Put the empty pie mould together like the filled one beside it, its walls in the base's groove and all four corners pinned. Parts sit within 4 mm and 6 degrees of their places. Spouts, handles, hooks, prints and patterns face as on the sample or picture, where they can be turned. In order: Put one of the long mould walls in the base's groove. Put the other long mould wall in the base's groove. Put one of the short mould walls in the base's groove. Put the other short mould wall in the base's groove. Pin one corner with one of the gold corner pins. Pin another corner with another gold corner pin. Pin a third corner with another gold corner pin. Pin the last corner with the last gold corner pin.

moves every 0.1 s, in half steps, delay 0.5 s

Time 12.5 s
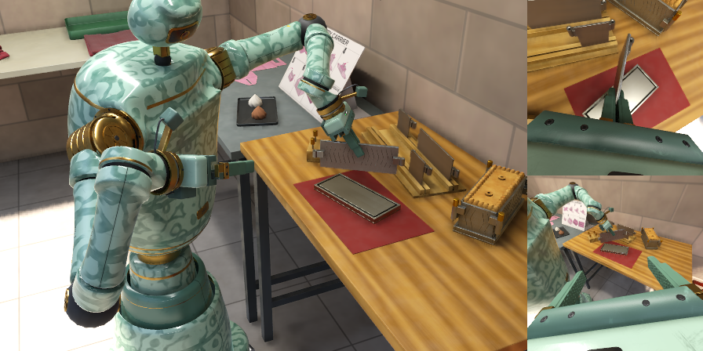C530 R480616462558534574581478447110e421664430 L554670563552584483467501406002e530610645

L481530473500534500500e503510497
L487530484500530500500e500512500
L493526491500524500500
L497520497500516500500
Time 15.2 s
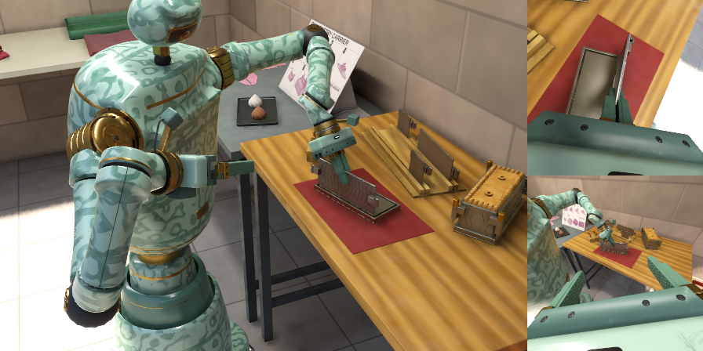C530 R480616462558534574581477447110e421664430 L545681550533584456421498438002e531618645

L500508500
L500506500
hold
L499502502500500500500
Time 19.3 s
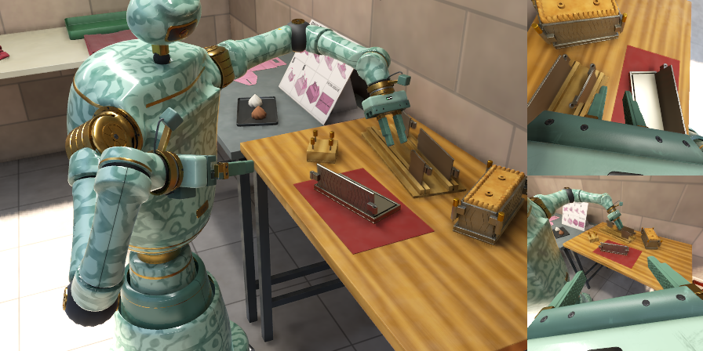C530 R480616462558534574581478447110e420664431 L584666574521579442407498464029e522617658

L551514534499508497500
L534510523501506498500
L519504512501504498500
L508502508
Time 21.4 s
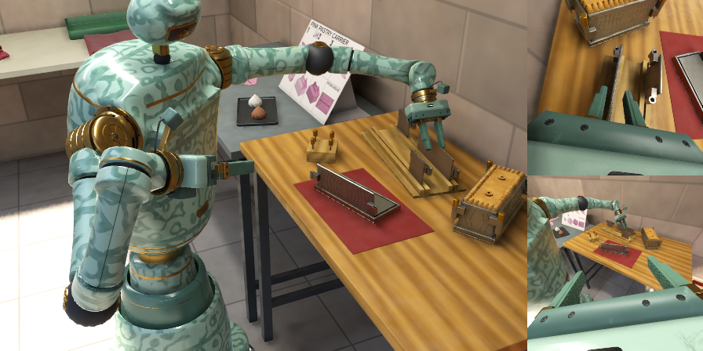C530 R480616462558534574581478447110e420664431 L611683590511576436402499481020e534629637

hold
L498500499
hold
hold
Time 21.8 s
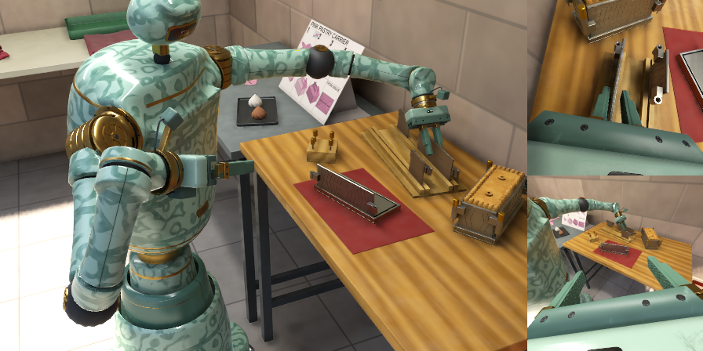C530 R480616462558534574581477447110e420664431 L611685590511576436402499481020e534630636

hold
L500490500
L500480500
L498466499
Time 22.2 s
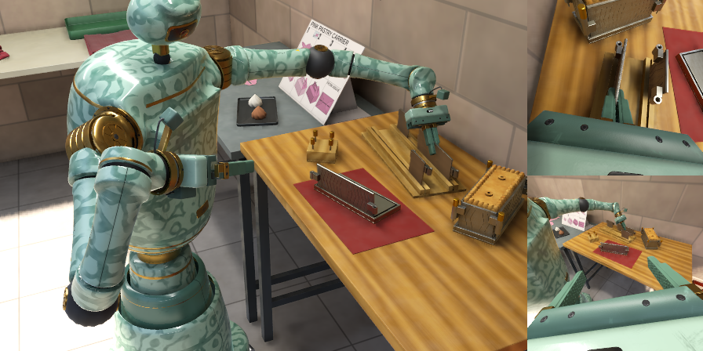C530 R480616462558534574581477447110e420664431 L611685590511576436402499481002e534630636

L497452501
L499432502
L496418498
L488412493499496502500
L474416485499490502500e477456545
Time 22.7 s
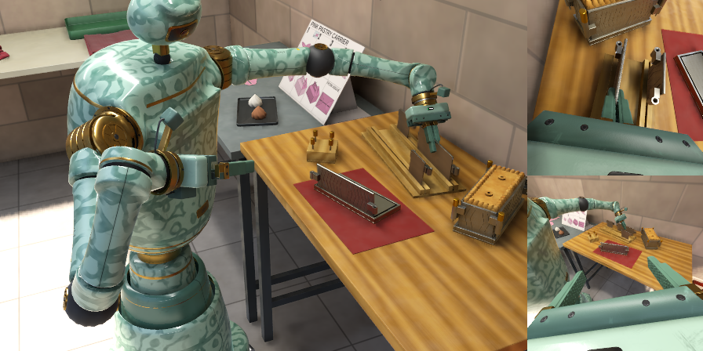C530 R480616462558534574581478447110e420664431 L611681590511576436402499481002e534628637

L450450470500486500500e464468565
L429488457498482499500
L419508451497482501500
L415518449497482501500
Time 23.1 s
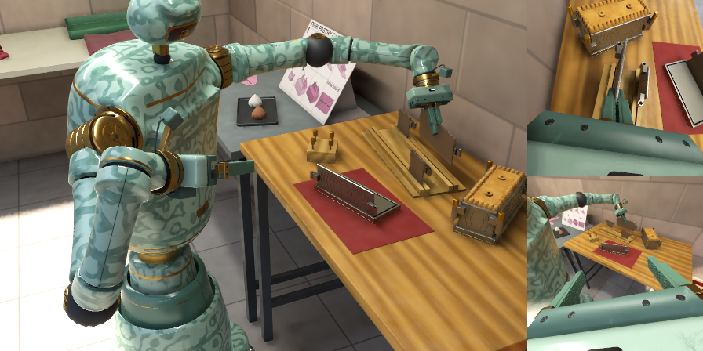C530 R480616462558534574581478447110e420664431 L610664589512576436402499480002e533620641

L418522448499482502500
L418524448499482502500
L418524448499482502500
L417524450499482502500
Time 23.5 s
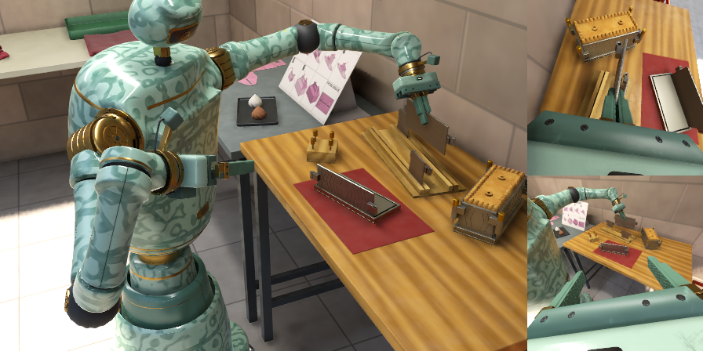C530 R480615462558534574582477447110e421664430 L596659581521576439406499467002e524616655

L418528453499484502500
L426534458499484502500
L450542470499484502500
L470546483500488500500
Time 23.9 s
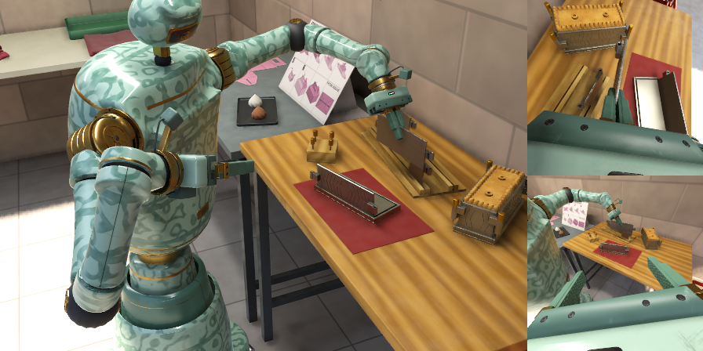C530 R480616462558534574582477447110e421664430 L578664570530576442411500454002e519617661

L486536492500492500500e509504489
L494520498
L497510501
L499506502502498501500
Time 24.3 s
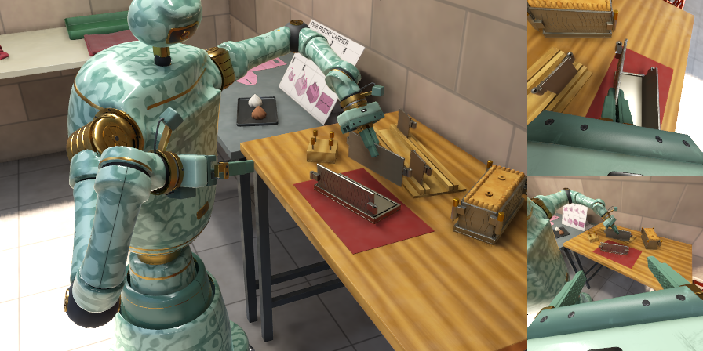C530 R480616462558534574581477447110e421664430 L563672562537576446418499443002e520619660

hold
hold
hold
hold
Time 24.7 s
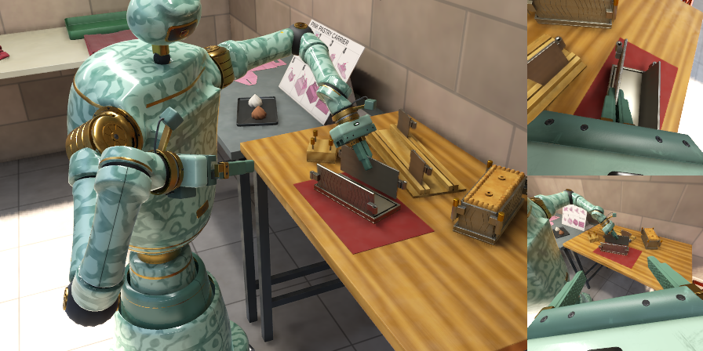C530 R480616462558534574581478447110e420664431 L561678561539576447420499440002e522620658

hold
L499500502
L500504506498500499500
L501508509499498497500
L501508507
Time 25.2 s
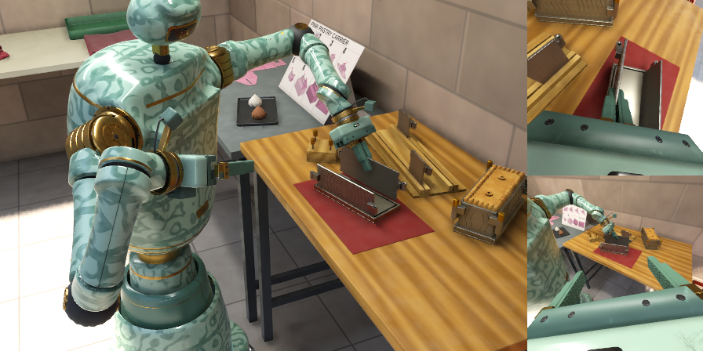C530 R480616462558534574581478447110e420664431 L561678561539576448421499439002e522620658

L501508503
L499508502
L497508501
L498510499
L498510499
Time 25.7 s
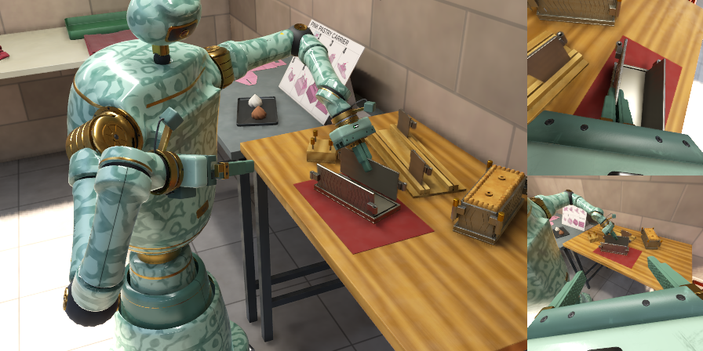C530 R480616462558534574581477447110e420664431 L562680562540575448421500438002e521621659

L500508500
L499508502
L499510502
L499510502
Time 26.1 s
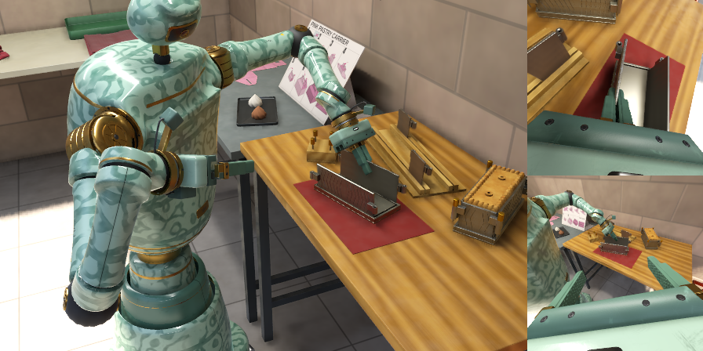C530 R480616462558534574581477447110e420664431 L561682562540575448421499438002e521622659

L500508500
hold
L500500500
hold
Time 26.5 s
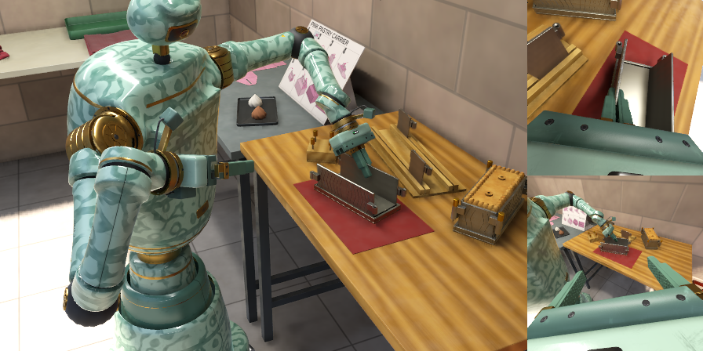C530 R480616462558534574581477447110e420664431 L561684562540575448421499438002e522623658

hold
hold
hold
hold
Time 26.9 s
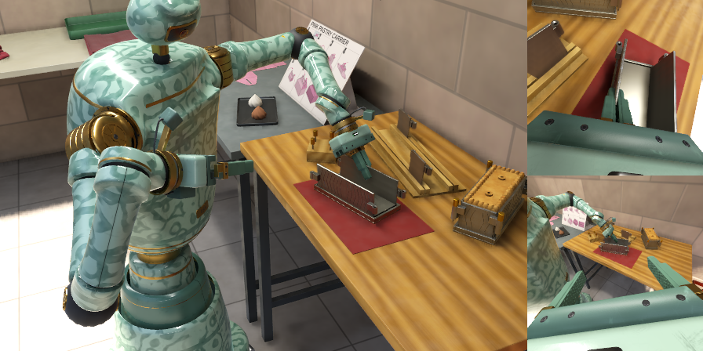C530 R480616462558534574581477447110e420664431 L561685562540576448421500438002e522623658

hold
hold
hold
hold
hold
L500500500500500500515
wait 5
L499488502
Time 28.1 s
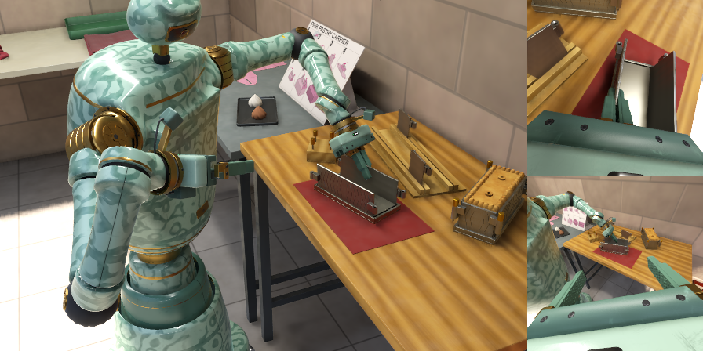C530 R480616462558534574581477447110e420664431 L562685562540576448421499438017e522623658

L497476501
L498458499498504499500
L503440499498508499512
L516426504496516498500
L535426510493524495500
L561452519493530495500
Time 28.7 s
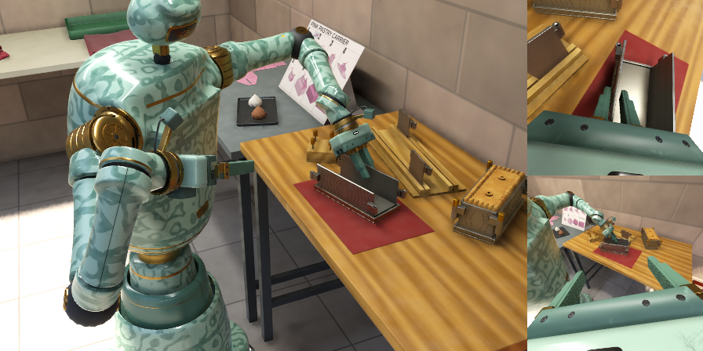C530 R480616462558534574581477447110e420664431 L561682562540576448421499438017e521622659

L586480527493530495500
L594498530493530497500
L587508530493528497500
L572512524493524495500
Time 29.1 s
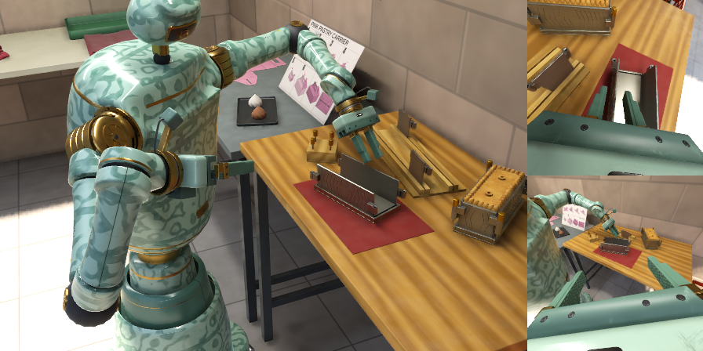C530 R480616462558534574581477447110e420664431 L565668563535573442414499448029e518618662

L557516519493520495500
L538514514495514496500
L520510508499508497500
L508504506
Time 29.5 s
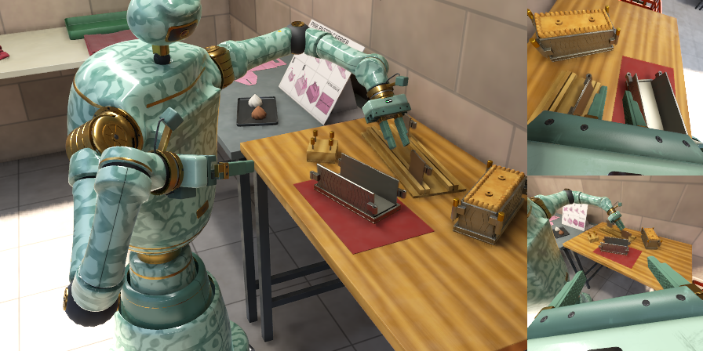C530 R480616462558534574581477447110e420664431 L585666569521569431405498469029e522620658

L504500502
hold
hold
L499500502
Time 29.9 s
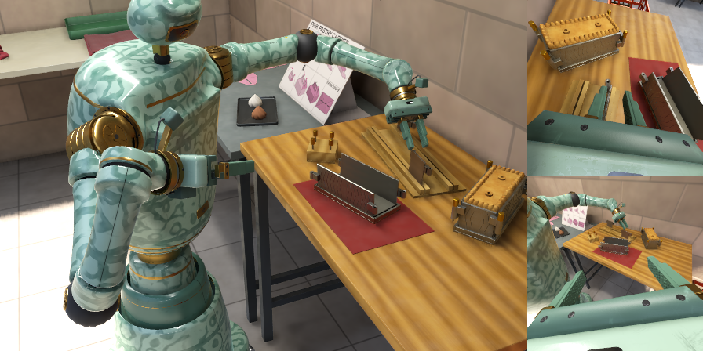C530 R480616462558534574581477447110e420664431 L594669572514567427402499481029e526623652

hold
hold
hold
L498510499
L498522499
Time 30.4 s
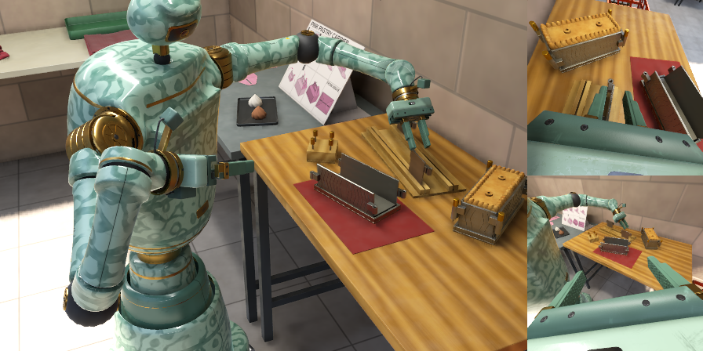C530 R480616462558534574581477447110e420664431 L595670572514567427402500481029e526624652

L498538499500502500500
L498548499500502500491
L498542499e502510494
L498528499
L498512499
hold
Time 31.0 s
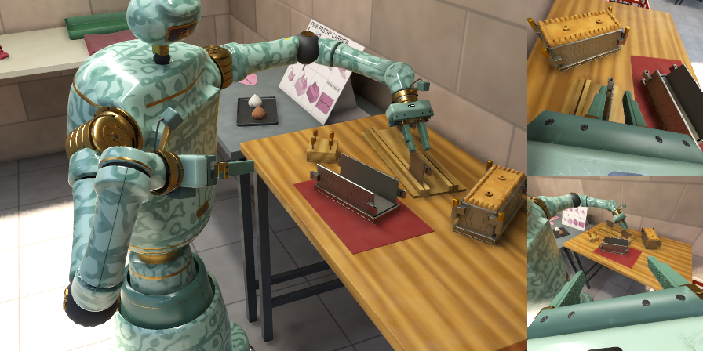C530 R480616462558534574581477447110e420664431 L595673572514567427402500481029e527626651

L500498500
L500498500502500501480
hold
hold
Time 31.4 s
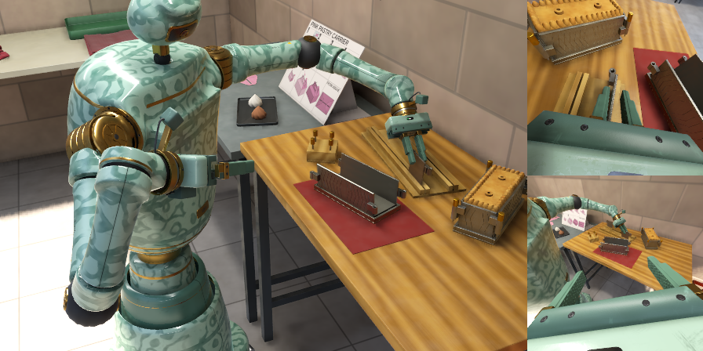C530 R480616462558534574581477447110e420664431 L594681571513567427402499482020e527628650

hold
hold
hold
L499490502
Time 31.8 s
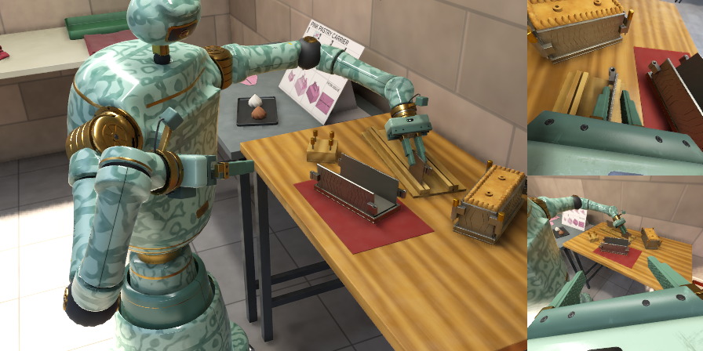C530 R480616462558534574581477447110e420664431 L594682571513567427402499482005e528627650

L499478502
L500464500498498499500
L502454501498494499500
L504450502500482500500
L504450502500472500500
L504448502500466500500
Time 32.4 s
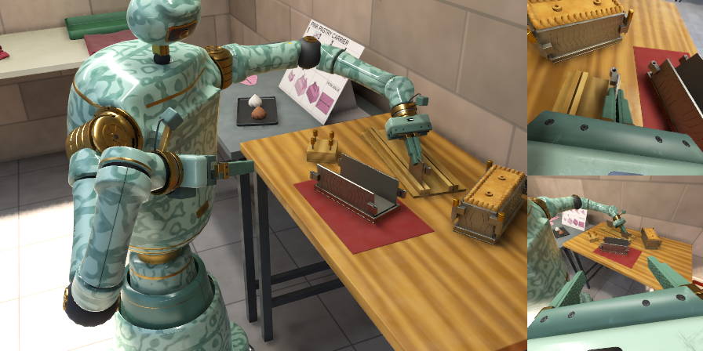C530 R480616462558534574581478447110e420664431 L594680571513567427402499481002e527627650

L504448502500464500500
L503448499500464500500
L501450498499464502500
L496454494499462502500
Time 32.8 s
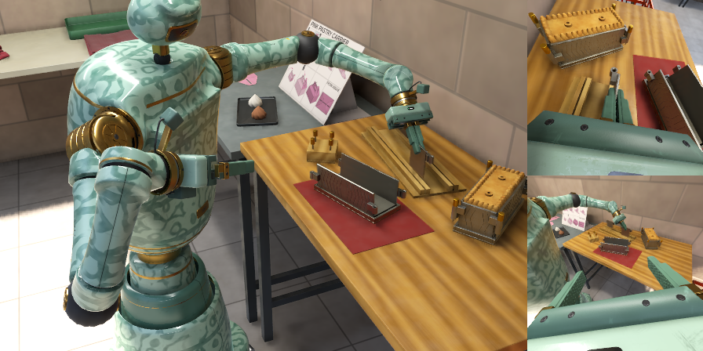C530 R480616462558534574581478447110e420664431 L595671572520567429404499472002e525622654

L488462486499462502500
L484474482499462502500
L479484483500462500500
L474492485500462500500e507480483
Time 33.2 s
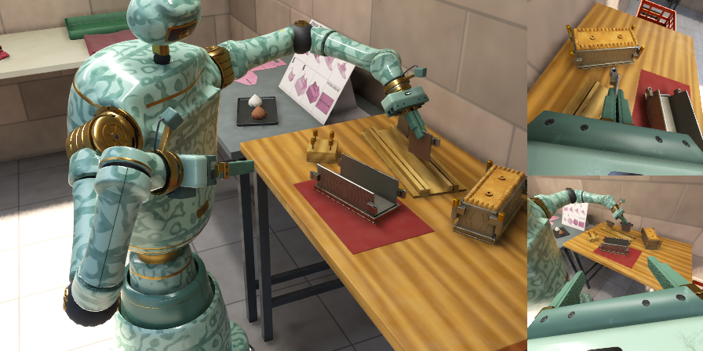C530 R480616462558534574581477447110e420664431 L596659572539567437415500447002e522615657

L470496488500464500500e511478479
L467498491500464500500
L464500494499462502500
L460500498501462503500
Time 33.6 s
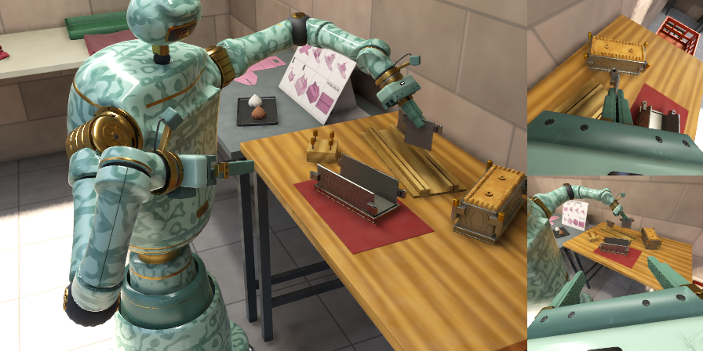C530 R480616462558534574581477447110e420664431 L593652569555567451434499425002e522611656

L457498499502462501500
L454498502502462501500
L449500507502462501500
L446500510502462501500e511464457
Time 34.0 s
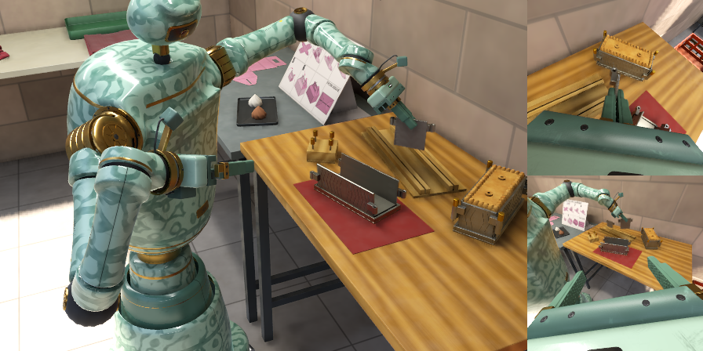C530 R480616462558534574581477447110e420664431 L587652567567567468458499409002e525606651

L443500513501462503500e508460454
L439500516501462503500
L436500519502462501500
L432502522502462501500
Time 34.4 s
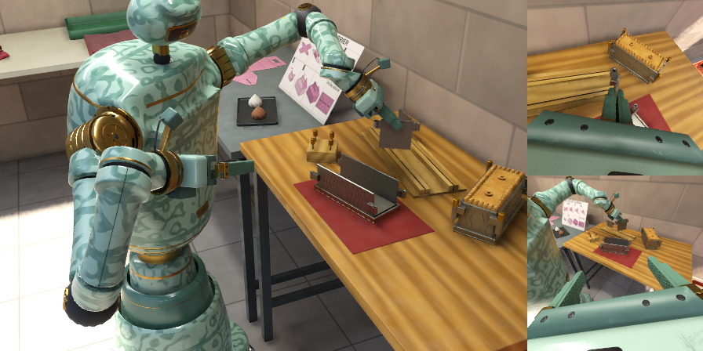C530 R480616462558534574581477447110e420664431 L577651567573567489486500401002e528601643

L429502525501464503500
L426504528501462503500e501472457
L425510529501462503500e497468451
L432522528501462503500
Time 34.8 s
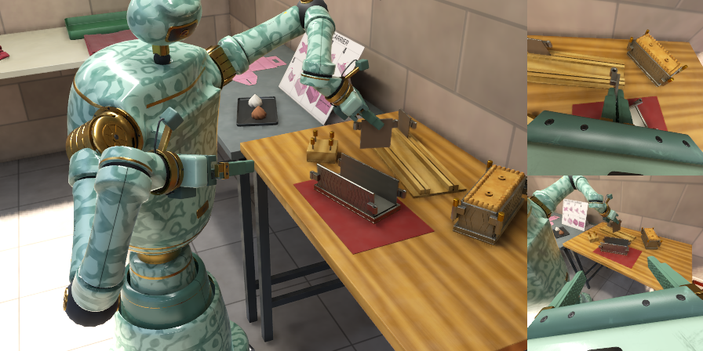C530 R480616462558534574581477447110e420664431 L564651571573567510514499401002e530593633

L442534524501464503500e510502454
L462548519501476503500e512514460
L478554510501488503500e517526470
L490542504
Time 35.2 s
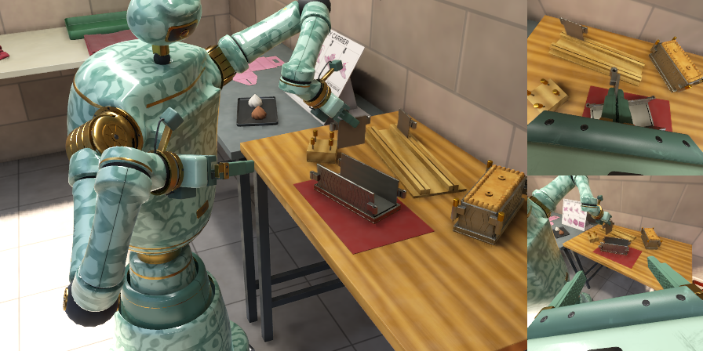C530 R480616462558534574581477447110e420664431 L549652577568567530542499409002e529586623

L496526500
L498512499
L500504500
hold
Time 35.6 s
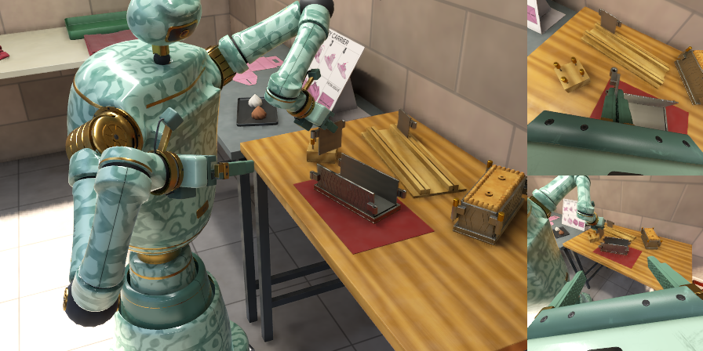C530 R480616461558534574581477447110e420664430 L538660581559567545560500420002e532589614

L499500502
hold
L500500500
hold
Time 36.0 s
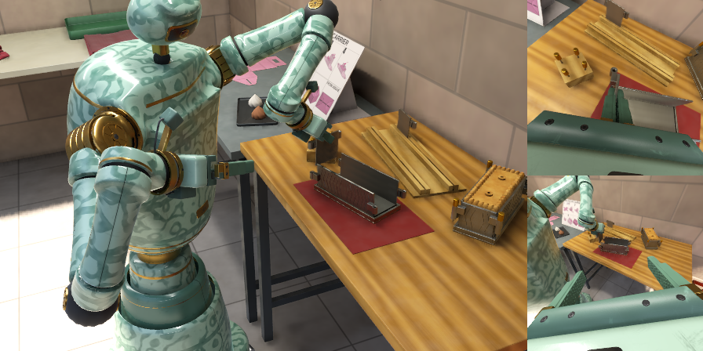C530 R480616462558534574581477447110e420664431 L538665581558567545561500421002e533592613

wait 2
L500504500
L501512498
L502524496
L502532494501498498500
L504534495
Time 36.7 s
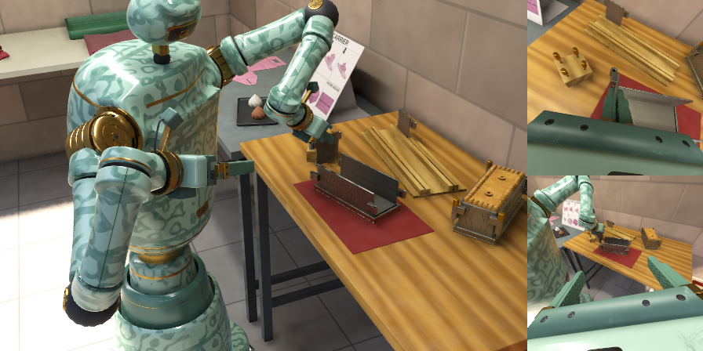C530 R480616462558534574581477447110e420664431 L538666581558568545561500421002e534592613

L503532497
L501524498
L501514498
L500506500
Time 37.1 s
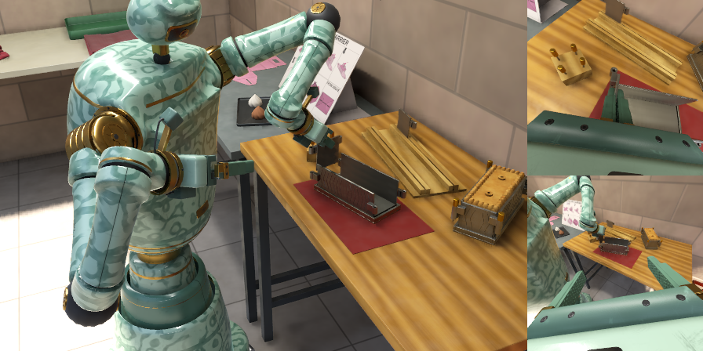C530 R480616462558534574581477447110e420664431 L538671581558567546561500421002e535596610

L500502500
hold
hold
hold
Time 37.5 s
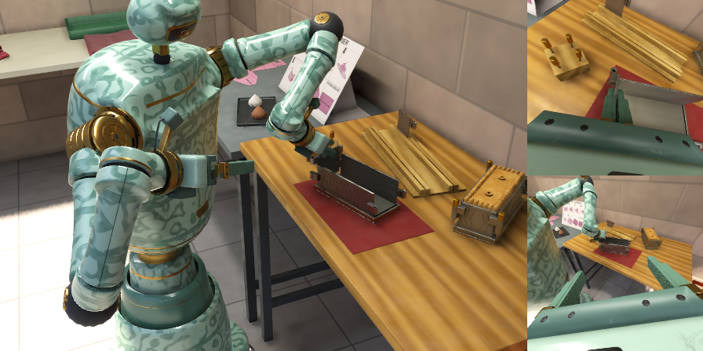C530 R480616462558534574581477447110e420664431 L539676580558567546562500421002e536600608

L497502501501500498500
L497506501
L498508499
L500508500
L499510502
L499510502
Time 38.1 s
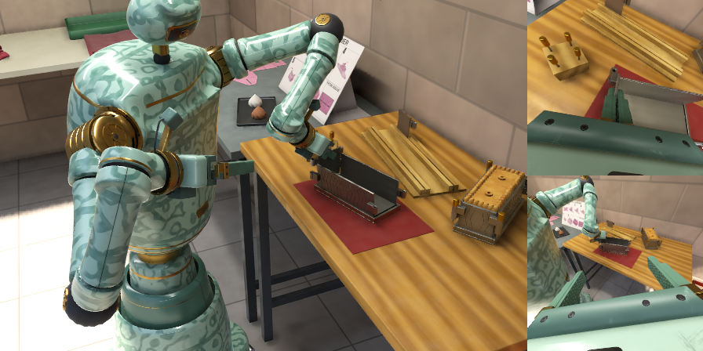C530 R480616462558534574581477447110e420664431 L539677580559567546562500421002e537600608

L499510502
L498510499
L498510499
L499508502
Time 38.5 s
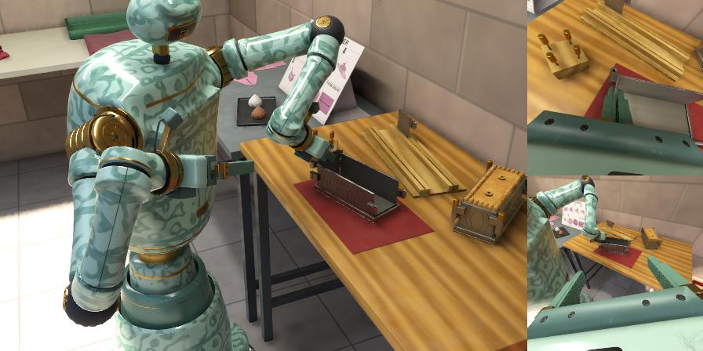C530 R480616462558534574581477447110e420664431 L539679580559567546562500421002e537602607

L499506502
L500500500
hold
L499500502
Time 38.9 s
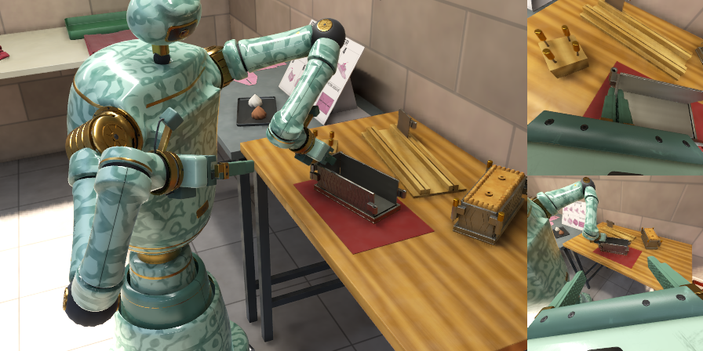C530 R480616462558534574581477447110e420664431 L539681580559567546562500421002e538604606

hold
hold
hold
L499500502500500500516
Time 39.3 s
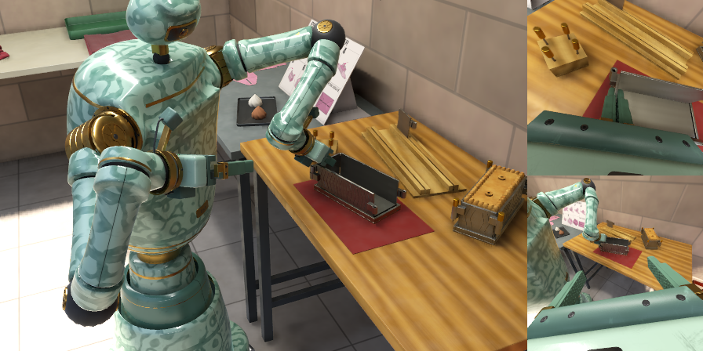C530 R480616462558534574581478447110e420664431 L539682580559567546561500421002e538604606

hold
hold
L500498500
L500498500
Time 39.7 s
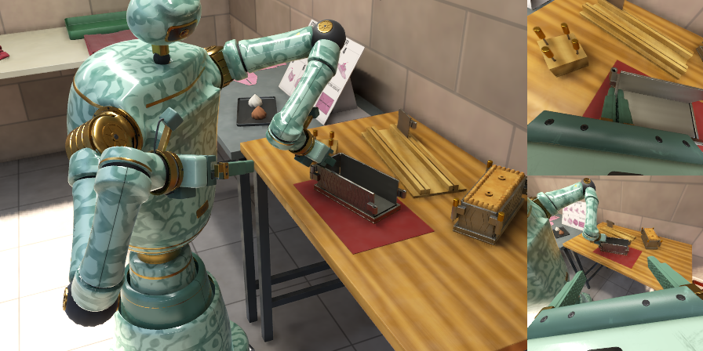C530 R480616462558534574581477447110e420664431 L539682580559567546562499421002e538604606

hold
hold
L500490500
L500478500
L497460501500498500500
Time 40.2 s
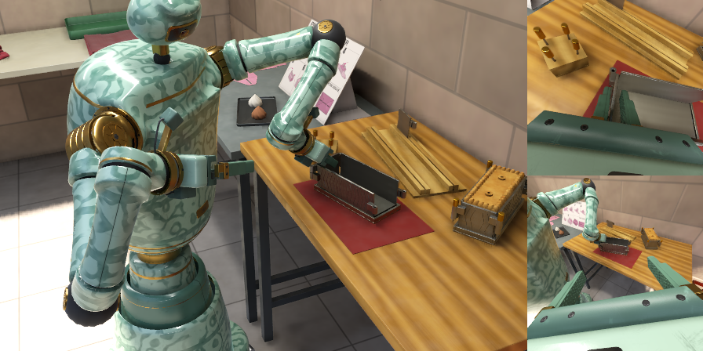C530 R480616462558534574581477447110e420664431 L539682580559567546562499421018e538604606

L500444504500492500512
L513438521499482502500
L530442538497474503500
L549464559497470503500
L561488573497468501500
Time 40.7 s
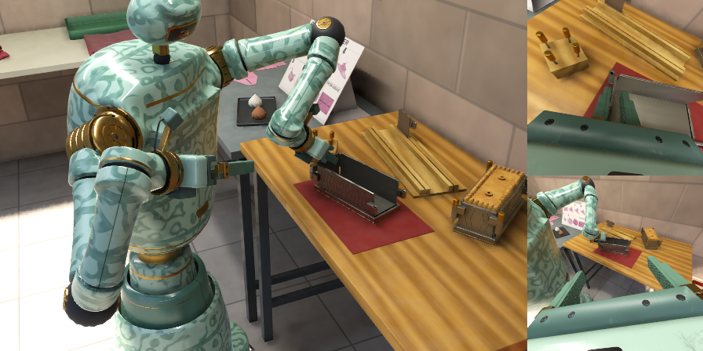C530 R480616462558534574581477447110e420664431 L539677580559567546562499422018e537600607

L565498577497468501500
L567498578497470501500
L566498575497470501500
L564498574497468501500
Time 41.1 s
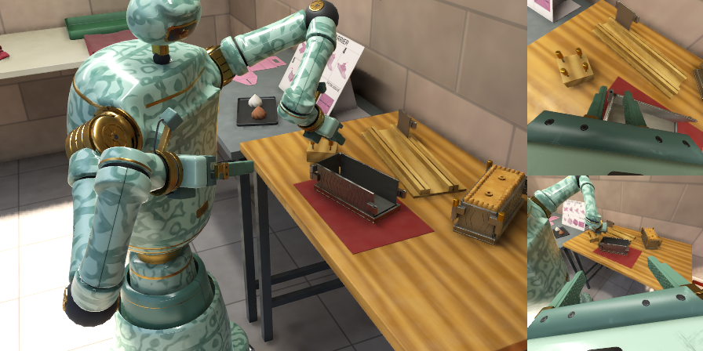C530 R480616462558534574581477447110e420664431 L545666588548569554575500434030e533593620

L566498575498468499500
L565500577498470499500
L565500577498470499500
L566500575498470499500
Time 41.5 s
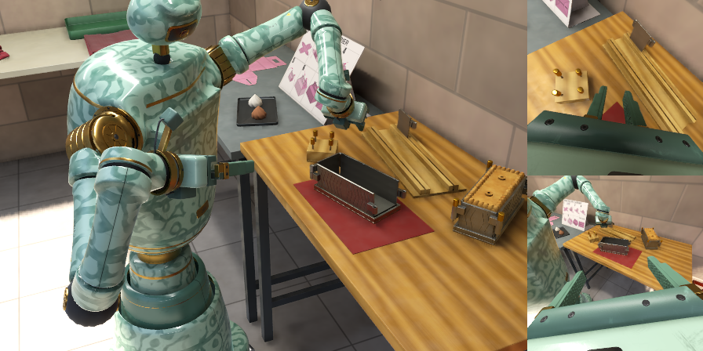C530 R480616462558534574581477447110e420664431 L560665604533571562589500454030e530595635

L567504573496468498500
L565508573496468498500
L563510572498470499500
L563514567499472497500
